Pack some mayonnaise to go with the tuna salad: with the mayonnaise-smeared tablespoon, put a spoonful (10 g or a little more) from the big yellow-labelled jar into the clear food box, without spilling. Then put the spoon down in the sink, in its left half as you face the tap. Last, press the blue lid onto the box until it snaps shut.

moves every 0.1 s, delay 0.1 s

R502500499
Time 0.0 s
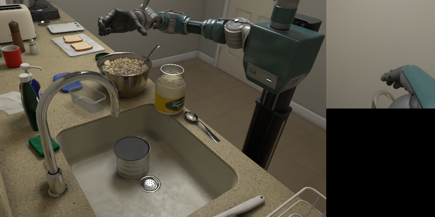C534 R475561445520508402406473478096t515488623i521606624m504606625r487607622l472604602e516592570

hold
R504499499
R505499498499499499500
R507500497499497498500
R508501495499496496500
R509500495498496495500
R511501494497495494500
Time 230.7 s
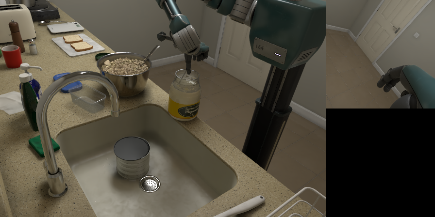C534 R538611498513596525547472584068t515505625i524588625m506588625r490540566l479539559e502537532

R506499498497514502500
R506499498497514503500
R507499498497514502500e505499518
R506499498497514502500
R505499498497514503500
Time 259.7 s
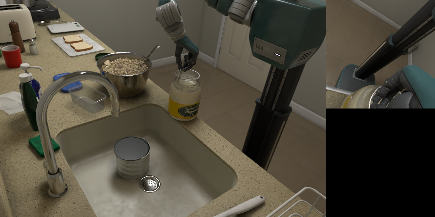C534 R526610490487599495595514529000t519542623i521556626m504555625r490540566l479539559e511541560

hold
hold
hold
hold
hold
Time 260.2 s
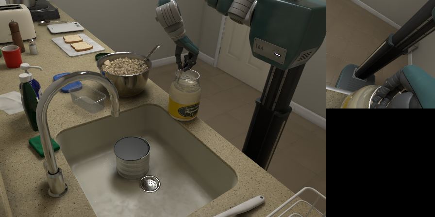C534 R526610490487599495595514529000t519542623i521556626m504555625r490540566l479539559e511541560

Rt501498500i500499500m500499500
Rt502499500i500499500m500499500
Rt502499500i500499500m500500499
Rt501499500m500501500
hold
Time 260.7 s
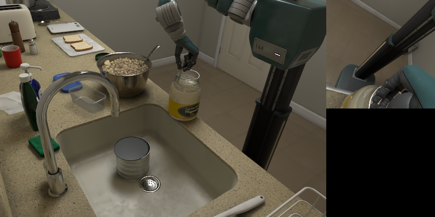C534 R526610490487599495595514529001t520540624i521556626m504555625r490540566l479539559e511541560

hold
Rt499498500i500500499
Rt499497500i500501500
Ri500501500
Rt499496500
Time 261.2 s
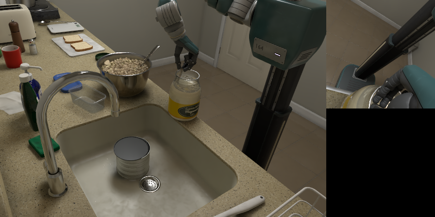C534 R526610490487599495595514529004t519537624i521556626m504556625r490540566l479539559e511541560

Rt499496501m500499500
Rt499496501
Rt499495501
hold
R503501499501499500500t499497500
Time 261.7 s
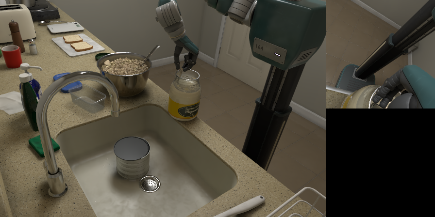C534 R526610490487599495595514529010t518531625i521557626m504555625r490540566l479539559e511541560

R504503498501498500500t499497500
R504502497t499497500
Ri500501500
Rt500499500
hold
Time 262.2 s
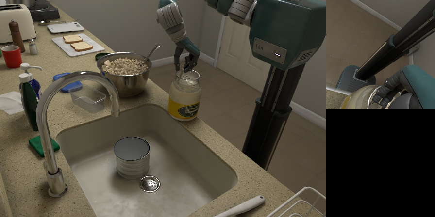C534 R527611490487599496594514531013t517527625i521556626m504555625r490540566l479539559e510541558

hold
hold
hold
hold
hold
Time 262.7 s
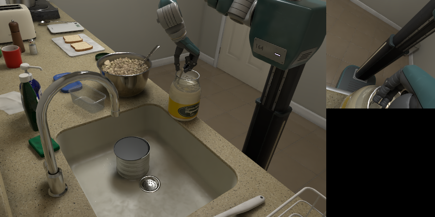C534 R527611490487599496594514531013t517527625i521556626m504555625r490540566l479539559e510541558

hold
hold
hold
hold
hold
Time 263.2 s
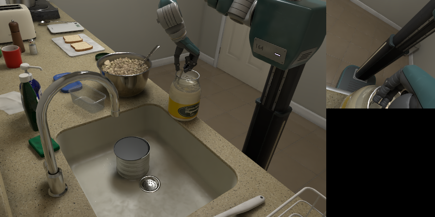C534 R527611490487599496594514531013t517527625i521556626m504555625r490540566l479539559e510541558

hold
hold
hold
hold
hold
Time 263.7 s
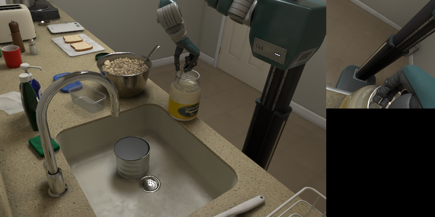C534 R527611490487599496594514531013t517527625i521556626m504555625r490540566l479539559e510541558

hold
hold
hold
hold
hold
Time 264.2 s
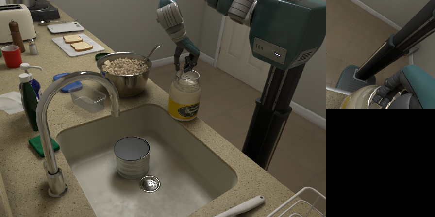C534 R527611490487599496594514531013t517527625i521556626m504555625r490540566l479539559e510541558

hold
hold
hold
hold
hold
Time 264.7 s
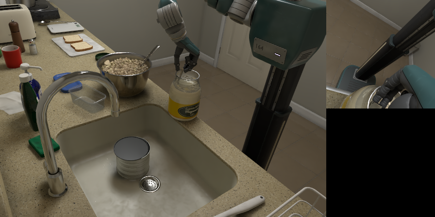C534 R527611490487599496594514531013t517527625i521556626m504555625r490540566l479539559e510541558

hold
hold
hold
hold
Rt499501500
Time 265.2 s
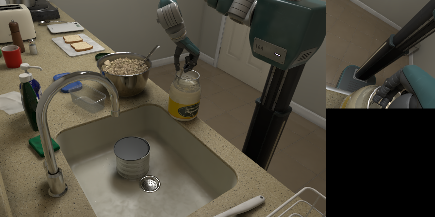C534 R527611490487599496594514531013t517527625i521556626m504555625r490540566l479539559e510541558

Rt498503500
hold
Rt499503500
Rt500504500
Rt501504500
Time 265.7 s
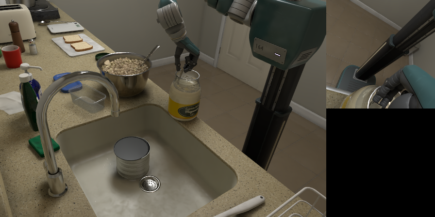C534 R527611490487599496594514531010t516531625i521556626m504555625r490540566l479539559e510541558

Rt501504499
Rt501505499
Rt501505499
hold
Rt501503500
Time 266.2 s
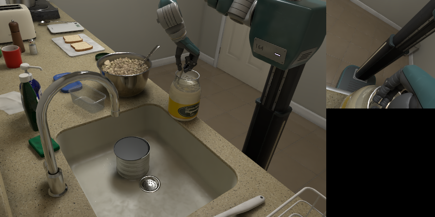C534 R527611490487599496594514531003t517538624i521556626m504555625r490540566l479539559e510541558

Rt501503499
Rt501504499
Rt500504499
hold
Rt499502500
